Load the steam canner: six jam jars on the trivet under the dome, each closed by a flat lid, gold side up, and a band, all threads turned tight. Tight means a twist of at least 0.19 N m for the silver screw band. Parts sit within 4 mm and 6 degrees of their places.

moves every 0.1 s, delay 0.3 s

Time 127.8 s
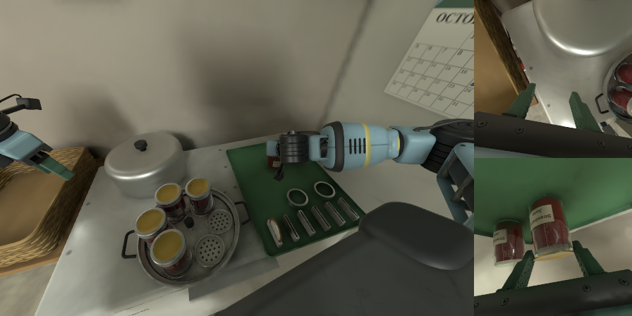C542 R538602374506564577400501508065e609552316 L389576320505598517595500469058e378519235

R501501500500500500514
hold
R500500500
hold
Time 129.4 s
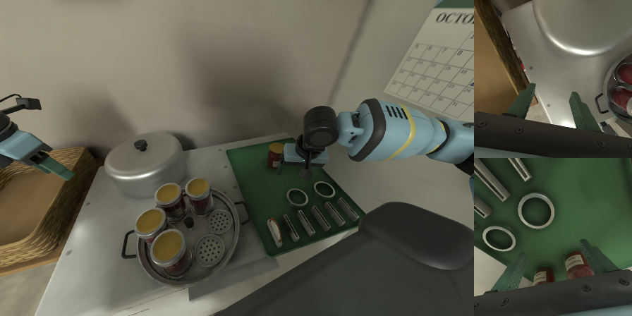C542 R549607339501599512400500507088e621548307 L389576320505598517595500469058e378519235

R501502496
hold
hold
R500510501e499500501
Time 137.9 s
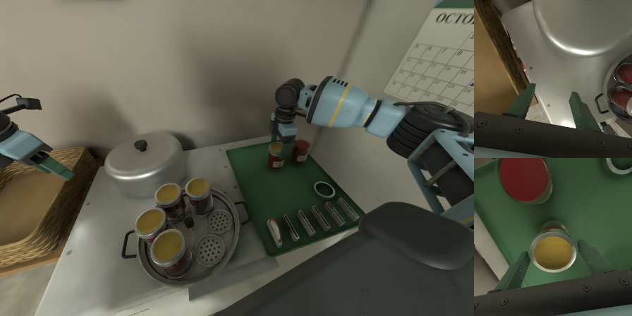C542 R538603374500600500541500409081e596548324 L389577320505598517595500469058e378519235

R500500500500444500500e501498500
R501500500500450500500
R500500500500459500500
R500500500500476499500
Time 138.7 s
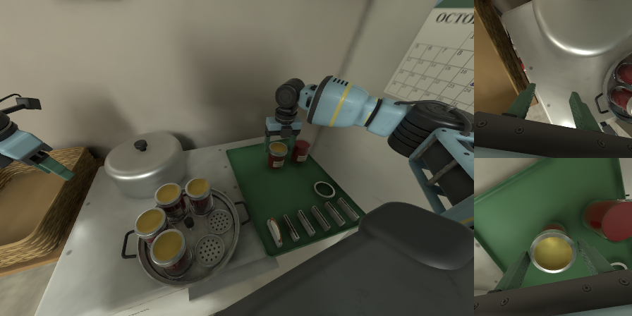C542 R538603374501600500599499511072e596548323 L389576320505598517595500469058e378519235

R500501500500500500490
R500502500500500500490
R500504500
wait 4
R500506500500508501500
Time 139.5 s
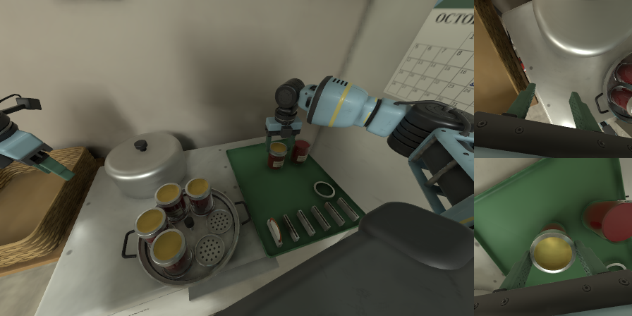C542 R538603374501600501599499511071e596548324 L389576320505598517595500469058e378519235

R500509500499521501500
R500511500499531501500
R500512500499536501500
R500513500499534501500
R500513500499529500500
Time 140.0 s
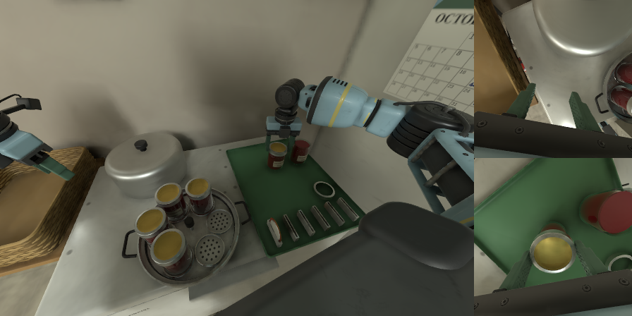C542 R538603375500600501599500484071e596549324 L389576320505598517595500469058e378519235

R500513500499525500500
R500513500499523500500
R500513500499520500500
R501512500499514500500
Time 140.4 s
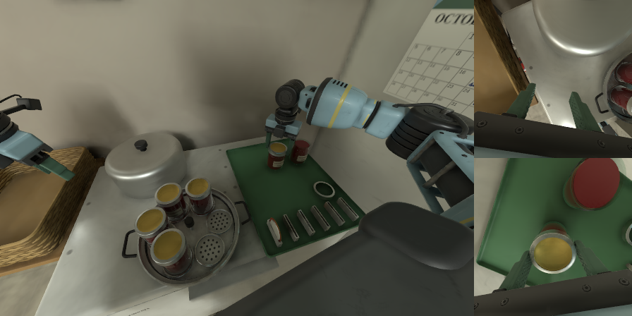C542 R538604375500600500582500443071e596550324 L389576320505598517595500469058e378520235

R501512500499510500500
R501511500500508500500
R501511500500508500500
R501511500499508500500
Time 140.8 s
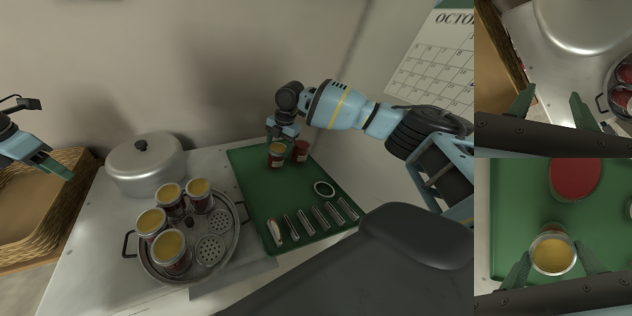C542 R538605374500600500568500426071e596550324 L389576320505598517595500469058e378519235

R501512500499512500500
R501513500499518500500
R501514500499519500500
R500501501500494500500
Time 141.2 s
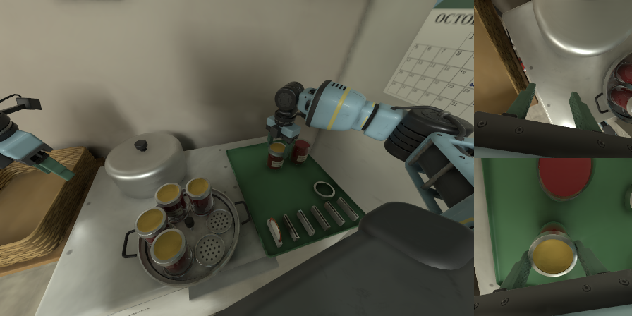C542 R538605375500600500558501418070e596551324 L389576320505598517595500469058e378519235

hold
hold
hold
hold
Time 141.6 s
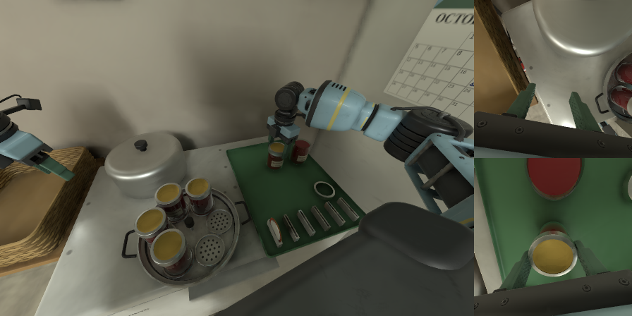C542 R538605374499600500556501417070e596551323 L389576320505599516595500469058e378519234

R500492500
R499482498500499500500
R489471487500494500500
R479467474499489500500
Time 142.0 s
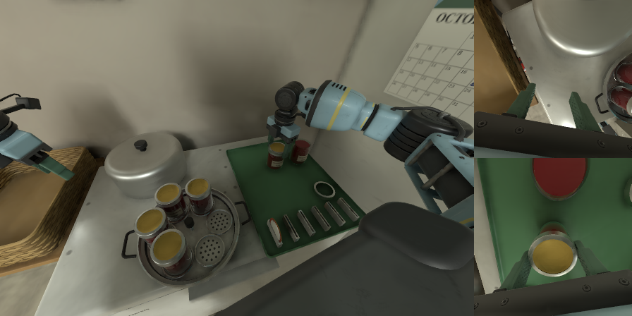C542 R538604374500600500556500417070e596551323 L389576320505598517595500469058e378519234

R472466467500483500500e494486503
R470469464500479500500e491486504
R469472462500477500500e488488505
R468476460500475500500e484489506
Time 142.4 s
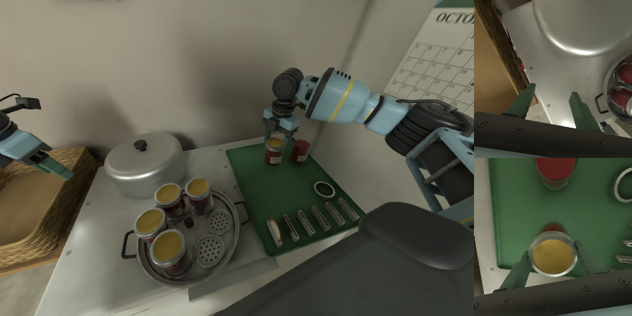C542 R530591365500600500569500427070e595546324 L389576320505598517595500469058e378519235

R467479459500473500500
R466482459500472500500
R466487459500472500500
R466489458500473500500
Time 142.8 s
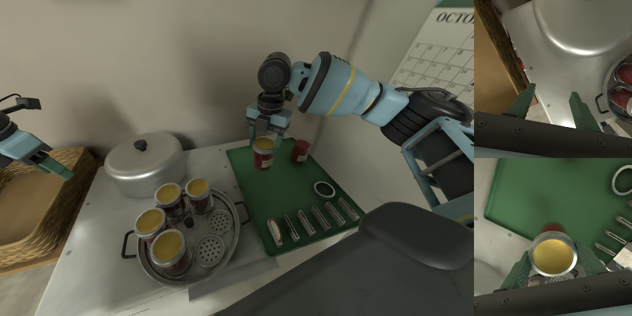C542 R516581347500600500591500458070e589542326 L389576320505598517595500469058e378519235

R465491457500475500500e467493507
R465492457499477500500e466486505
R466492458500480500500e466480502
R468491460500483500500e464482500
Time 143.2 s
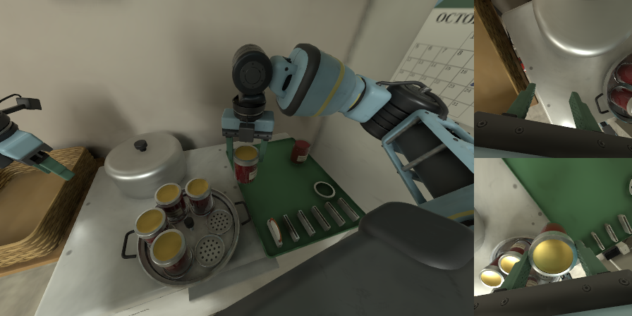C542 R501576329500600500600500498070e576539329 L389576320505599517595500469058e378519234

R475494469500488500500
R484497480500493500500
R493498491
R498498498
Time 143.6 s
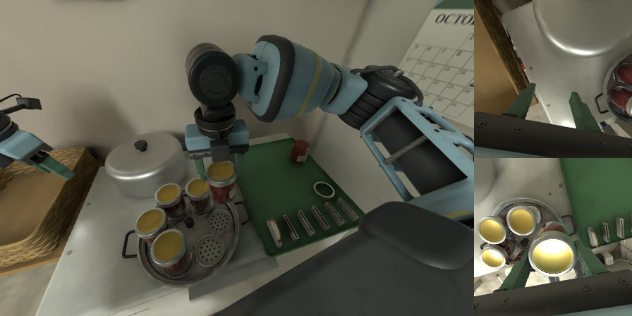C542 R488574312501600500597499524070e561533330 L389577320505598517595500469058e378520235

hold
hold
R501506500
R502516500
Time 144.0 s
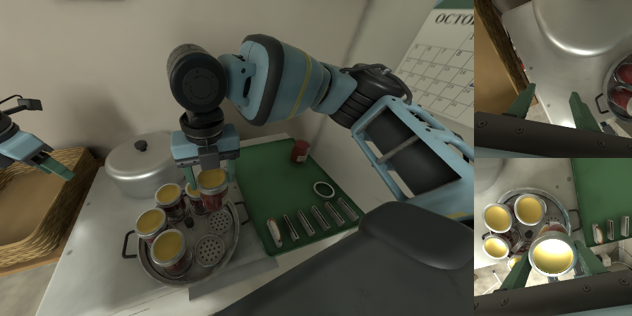C542 R486573310501600500596499527070e558533330 L389577320505598517595500469058e378520235

R502527500
R500535500
R500539500
R500537500e504518502
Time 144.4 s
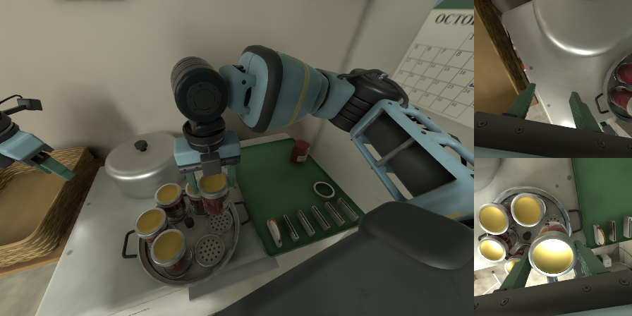C542 R486580310500600500596500526070e559537331 L389577320505598517595500469058e378520235

R500528500e502513501
R500518500e500509500
R500510500e501505500
R500508499e500504500
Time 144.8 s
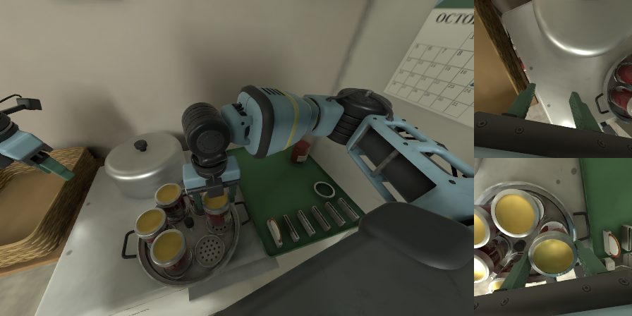C542 R486596310500600500596500526070e560545331 L389577320505599516595500469058e378519235

R500504499
hold
hold
R500499500
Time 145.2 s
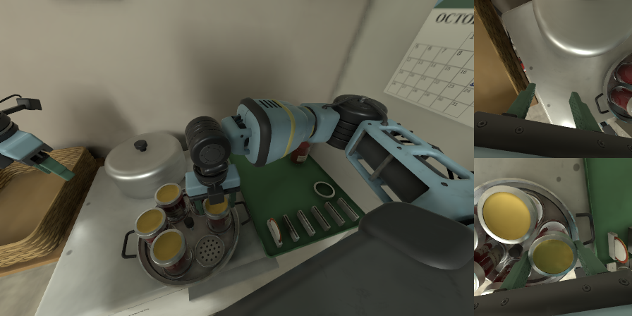C542 R486600310500600500596500526070e560547331 L389577320505598517595500469058e378519235

hold
hold
hold
R500500500500500500514
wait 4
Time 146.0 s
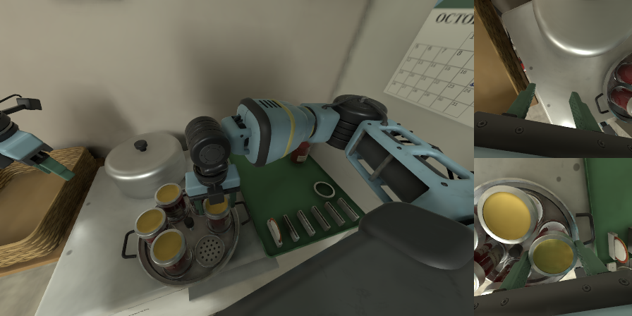C542 R486600310500600500596500526084e560547331 L389577320505598517595500469058e378519235

R500493500
R501484500
R502475501501497500500
R506470504502493501496
R519482514507482504500
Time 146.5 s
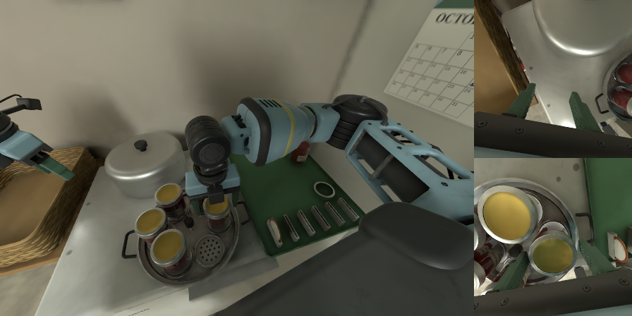C542 R486597310500600500596500526084e560545331 L389577320505598517595500469058e378519235

R535502526512470506500
R541514528514463509500e568510489
R540517524514460511500e577513480
R535516513512461512500e576516471
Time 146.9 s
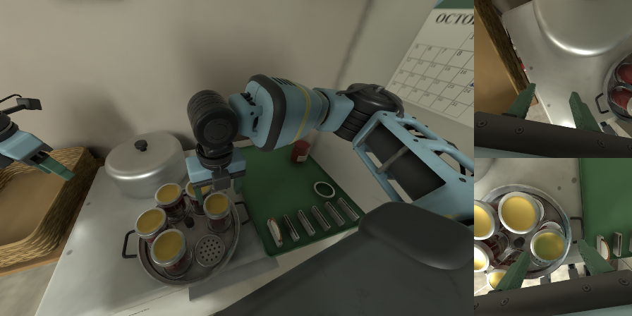C542 R492589314495600507589501546080e573543330 L389577320505598517595500469058e378519235

R531515503509463513500e572514463
R528514495507466514500
R526514487504469513500
R524512482503470512500
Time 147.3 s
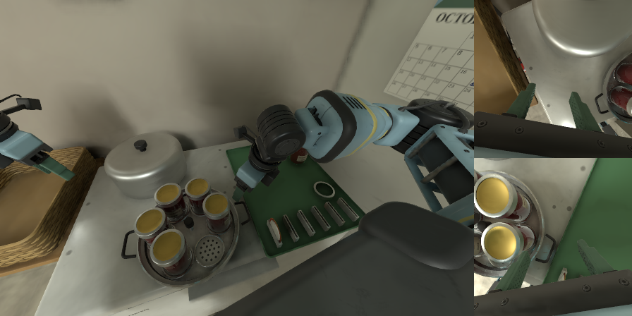C542 R509596323470594516548501588080e605549319 L389577320505598517595500469058e378519235

R524512478502472511500
R526512474500475510500
R526512473499477510500
R521511478499483508500
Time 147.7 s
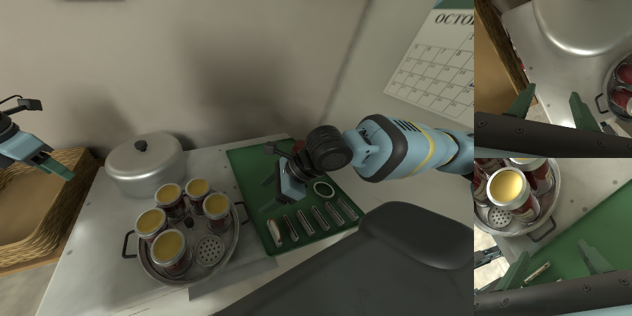C542 R520602316448585501503501600080e626550300 L389577320505598517595500469058e378520235

R515509484500489505500
R508506491500494502500
hold
hold
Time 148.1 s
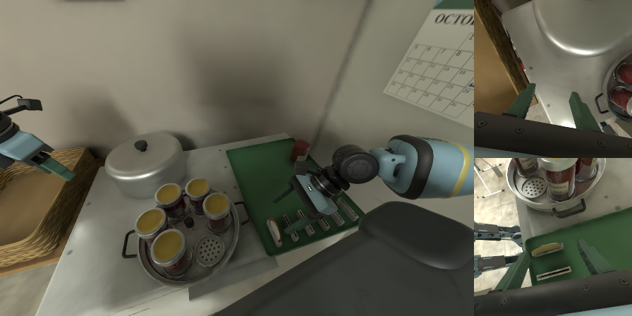C542 R530607306439577483474500597080e635548288 L389577320505598517595500469058e378520235

hold
R494506498
R489512496
R487515495
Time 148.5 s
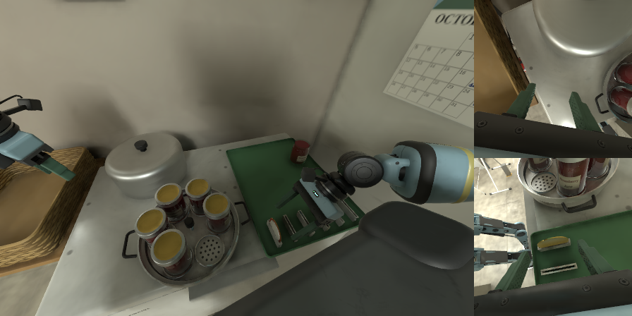C542 R531608304439577481471500596080e635548287 L389577320505598517595500469058e378520235

R488514496
R490512497
R492509498
R496505498
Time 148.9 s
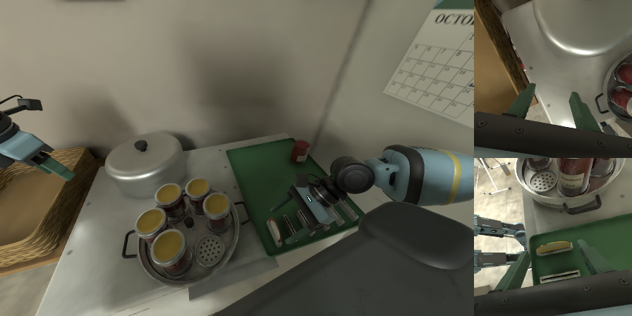C542 R527613303439577481470500596080e632551293 L389577320505598517595500469058e378520235

hold
R500500500
R500500500500500500481
hold
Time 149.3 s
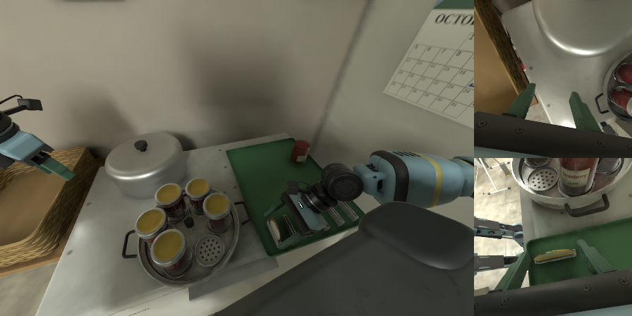C542 R524616302439577481471500596080e630553295 L389577320505598517595500469058e378520235

hold
hold
hold
hold
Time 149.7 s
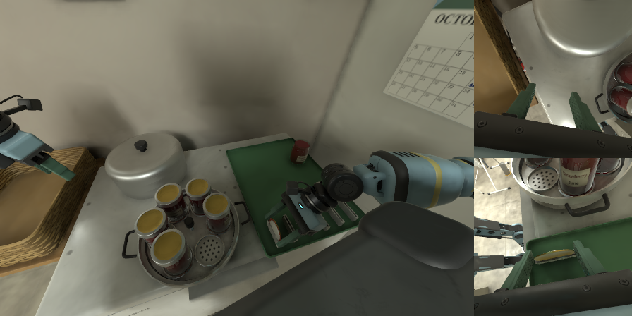C542 R524616302439577481471500596065e630553295 L389577320505598517595500469058e378520235

R500491501
R500482501
R501474501500499499500
R503470505501498497500
R511475518503494490500
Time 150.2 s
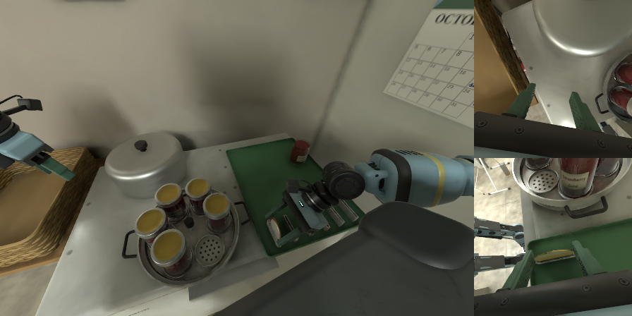C542 R524612302439577481471500596065e631552294 L389577320505598517595500469058e378520235

R519485531506489482500
R522493536511484475500e477496531
R523497535515481470500e471495536
R524497537519480468500
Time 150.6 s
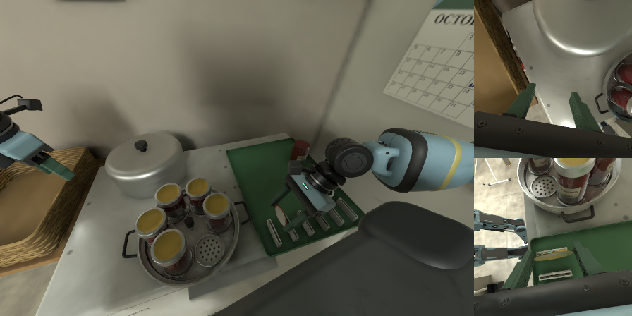C542 R529602310453586480462500592065e628550298 L389577320505598517595500469058e378520235

R524497540522480469500
R524497543525479471500
R524496545527479473500
R524495548528479475500
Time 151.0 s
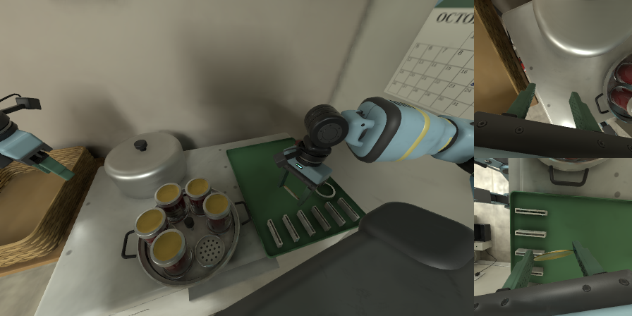C542 R540600325499600499436500577065e616547311 L389576320505598517595500469058e378519235

R523493550530480478500
R522491550529481482500e507499494
R521491547526483486500
R515494536518488491500
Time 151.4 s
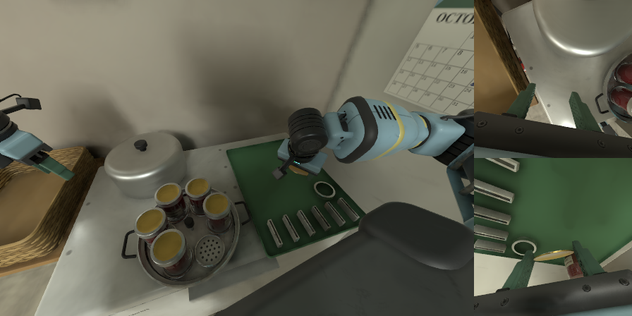C542 R550597346527586544415500553065e612547315 L389576320505598517595500469058e378519235

R509498522511493494500
R504499511
hold
hold
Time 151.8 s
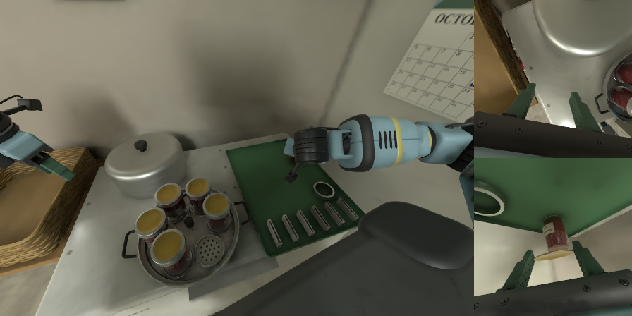C542 R556595362528565570407500537065e616548311 L389577320505598517595500469058e378520235

hold
R504502510
R509503522
R513505533
R516507538
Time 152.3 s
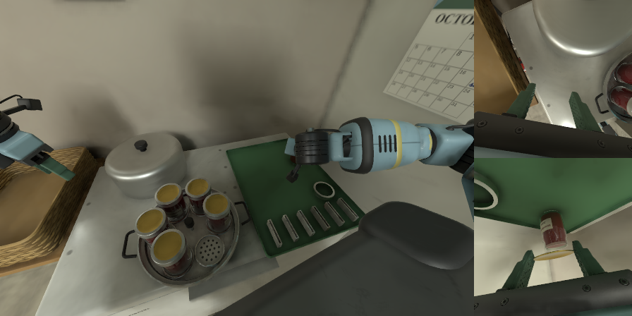C542 R557595363528564571407501536065e616548311 L389577320505598517595500469058e378520235

R513510532
R509512521
R504512511
R502511505
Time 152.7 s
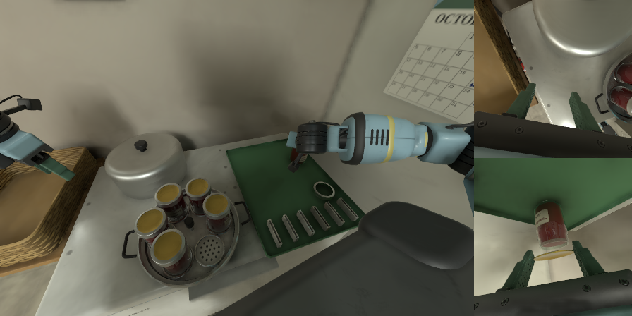C542 R563598378529565571407501537065e617549310 L389577320505598517595500469058e378520235

R501507502
hold
R500501500499500501500
hold
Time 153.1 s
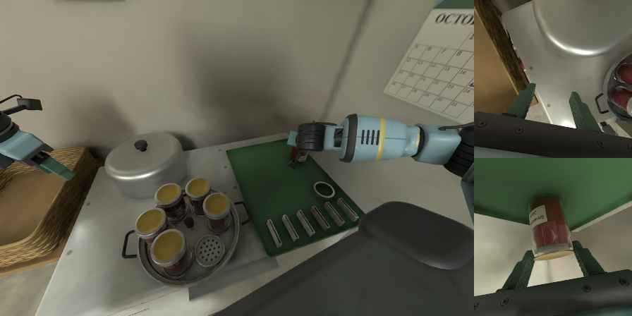C542 R564603382528564571407501537065e616550311 L389577320505598517595500469058e378520235

hold
R500500500500500499514
hold
hold
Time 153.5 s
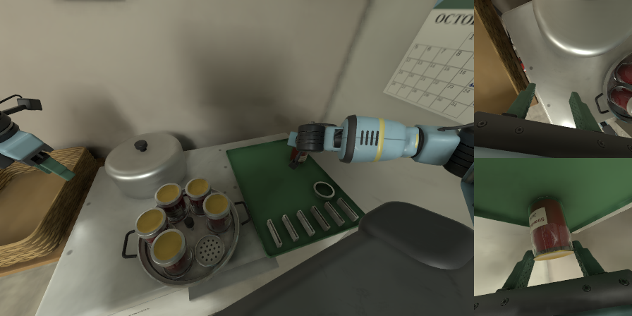C542 R564603383528565571407500536065e616550310 L389577320505598517595500469058e378520235

R500500500
R500499499
R499491498498500501500
R499484493495501503509
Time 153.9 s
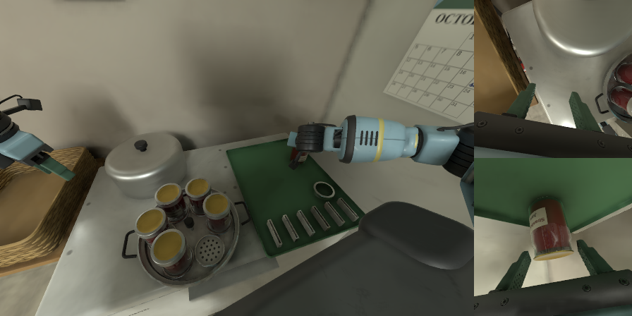C542 R564603383528565571407501536079e616550311 L389577320505598517595500469058e378520235

R496490471486502506500
R496500450475503510500
R510509443468504514500
R526515444465504516500
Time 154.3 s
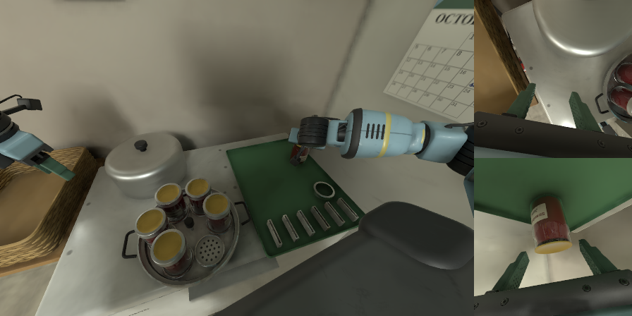C542 R563599377526573563407500538088e618548309 L389577320505598517595500469058e378520235

R530521447467504515500
R526524452472504513500
R517521464481503510500
R510515477490501506500
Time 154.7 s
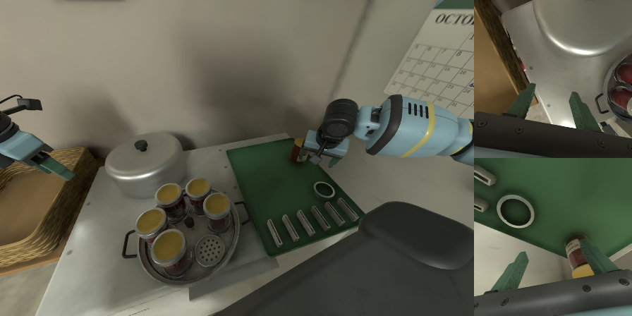C542 R572605352510598519410500543088e629547297 L389577320505598517595500469058e378520235

R504508488496500502500
hold
R500500500
hold
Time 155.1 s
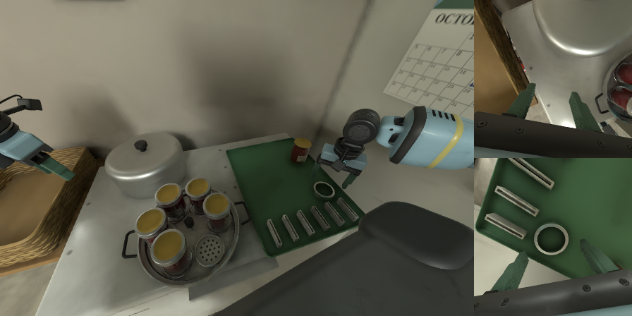C542 R577611341500600500411500545088e634547290 L389577320505598517595500469058e378520235

R500501501
R500509501
R500517501
R501520501
R501521500
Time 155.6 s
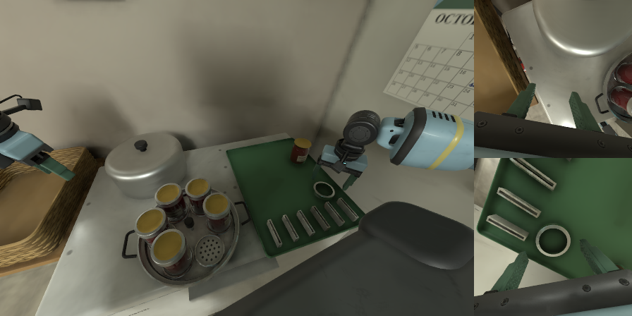C542 R577613341500600500411500545088e633547290 L389577320505598517595500469058e378520235

R500519500
R500514500
R500508500
hold
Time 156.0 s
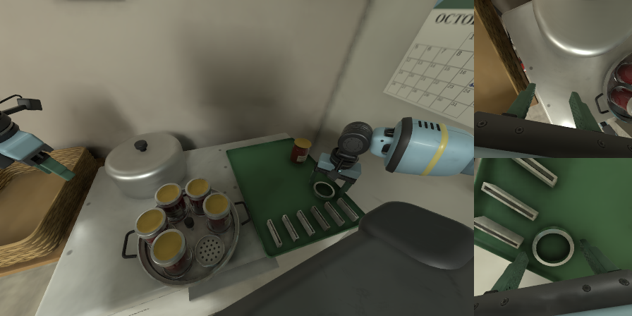C542 R577622341500600500411500545088e633548291 L389577320505598517595500469058e378520235

hold
R500499500500500500460
R500499500500500500460
R500500500500500500460
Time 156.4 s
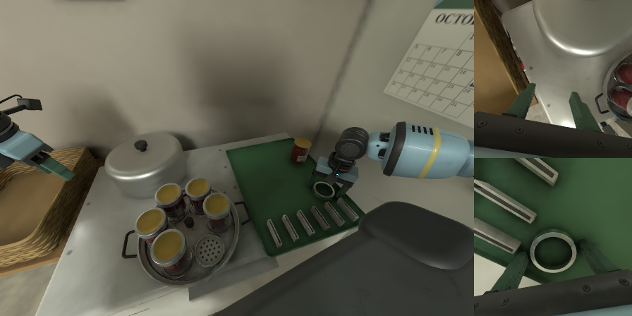C542 R577624341500600500411500545088e632549292 L389577320505598517595500469058e378520235

R500500500500500500460
R500500500500500500490
R500500500500500500490
R500500500500500500490
